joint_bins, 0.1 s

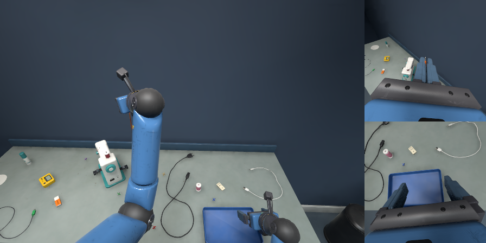R joints 16 -11 120 15 -72 158, 489 -278 148, 62 7 -78, 11 -99 0, 94. L joints -16 45 114 -47 -100 -163, 661 217 579, 74 55 -40, 60 -80 0, 6. Torso joints 776. Base. Camera 118 1 896, 80 2 -60, 3 -100 0

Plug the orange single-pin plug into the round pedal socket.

128 128 128 128 128 128 255 128 128 128 128 128 128 0 128 133 112 130
